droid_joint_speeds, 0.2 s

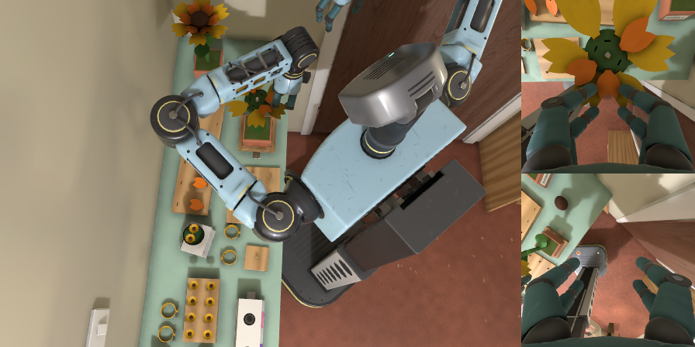R joints 127 64 -107 118 -69 97 -36, 397 -247 353, 1 0 -100, -1 -100 0, 74, tips 19 -45 131, 19 45 131, -19 45 131, -19 -45 131. L joints 99 14 -89 114 96 -96 -124, 335 -11 275, 8 9 -99, 73 -69 -1, 29, tips 19 22 131, 19 -23 131, -19 -21 131, -19 22 131. Torso joints 759. Base. Camera -39 364 1284, 23 -19 -95, -63 -78 0

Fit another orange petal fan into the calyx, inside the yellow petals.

[0.00, 0.00, 0.00, 0.00, 0.00, 0.00, 0.00, 0.33, 0.000, 0.000, 0.000, 0.000, 0.000, 0.000, 0.000, 0.000, 0.000, 0.000, 0.000, 0.000, 0.13, 0.01, 0.18, -0.07, 0.20, -0.16, -0.01, 0.74, 0.000, 0.000, 0.000, 0.000, 0.000, 0.000, 0.000, 0.000, 0.000, 0.000, 0.000, 0.000, 0.000, 0.000, 0.000, 0.00]
